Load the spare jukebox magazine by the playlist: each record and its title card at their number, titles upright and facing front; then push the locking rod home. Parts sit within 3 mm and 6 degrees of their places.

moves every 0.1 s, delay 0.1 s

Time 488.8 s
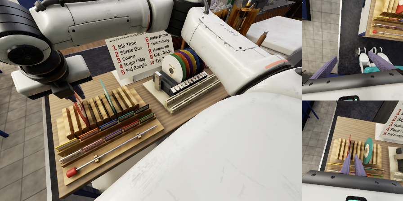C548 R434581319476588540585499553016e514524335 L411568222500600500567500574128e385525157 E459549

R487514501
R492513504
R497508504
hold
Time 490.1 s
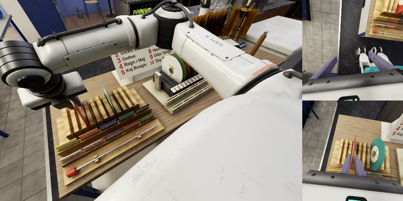C548 R426593322475588540585500553016e508531333 L411568222500600500567500574128e385525157 E459549

R498507503
hold
R500500500499500500500
R500500500499500500484
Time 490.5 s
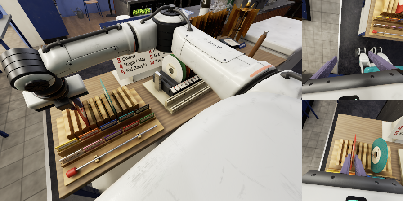C548 R425597324475588540585500553016e508534334 L411568222500600500567500574128e385525157 E459549

hold
hold
hold
hold
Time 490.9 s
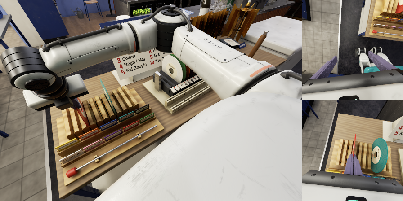C548 R425597324475588539585500553001e508534334 L411568222500600500567500574128e385525157 E459549

hold
R500498500
R500490500
R501480499
R504470495e501482498
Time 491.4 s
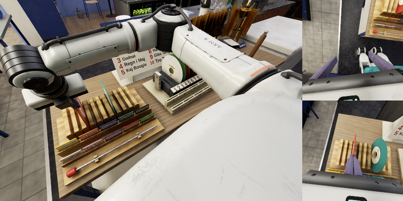C548 R425595324475589539585500553001e508533334 L411568222500600500567500574128e385525157 E459549

R507463489e500477496
R511460481
R515459474
R518459471
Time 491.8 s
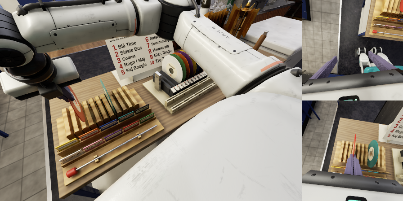C548 R429580319475588539585501553001e509524333 L411568222500600500567500574128e385525157 E459549

R518459472e502468490
R519462475e506462488
R521465480e512464489
R525474494e522472496
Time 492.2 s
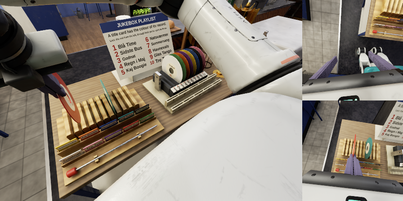C548 R437562307475588540585500553001e510511329 L411568222500600500567500574128e385525157 E459549

R528483509e529485506
R532492523
R536499533500499500500
R537503538
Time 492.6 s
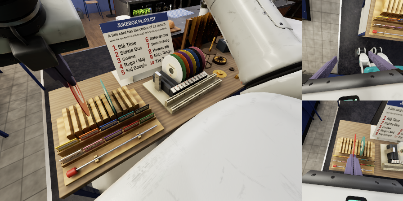C548 R449554310474588539585501553001e523504331 L411568222500600500567500574128e385525157 E459549

R537503539
R537502538500500499500
R537502538e551515505
R537502539501500499500
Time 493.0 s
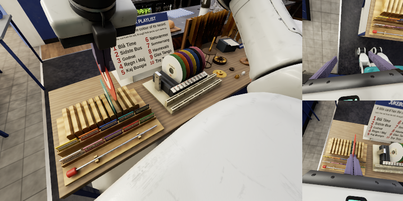C548 R466555326474588539584501555001e546512339 L411568222500600500567500574128e385525157 E459549

R537502539501499499500
R537502538
R537502538500500500500
R537502539500500500500
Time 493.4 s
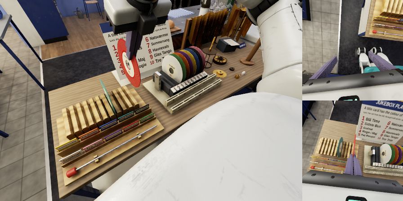C548 R482556344474588539583500556001e568521338 L411568222500600500567500574128e385525157 E459549

R537502539
R537502538
R537502538501499500500
R537502539
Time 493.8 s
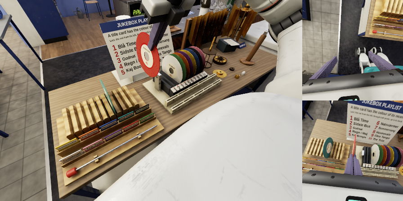C548 R499557361473589538583501556001e585529333 L411568222500600500567500574128e385525157 E459549

R537503538
R535505537
R532507534501500499500
R526512527
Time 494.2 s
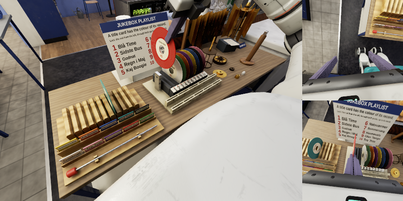C548 R515558378473588538582501557001e594534327 L411568222500600500567500574128e385525157 E459549

R518518519
R511523512500500500500
R507526507
R504530504
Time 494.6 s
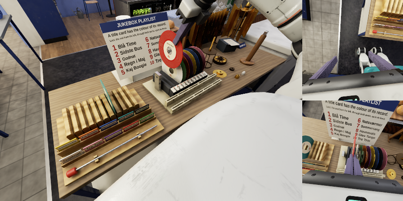C548 R524566388473588538582500558001e599537323 L411568222500600500567500574128e385525157 E459549

R501532501501500500500
R500528500
R500520500
R500511500
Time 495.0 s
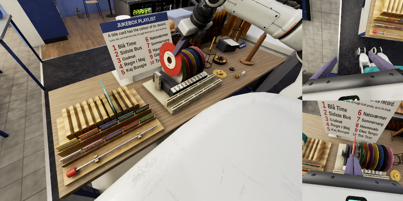C548 R525579389473588538582500558001e602539320 L411568222500600500567500574128e385525157 E459549

hold
hold
hold
R501505499
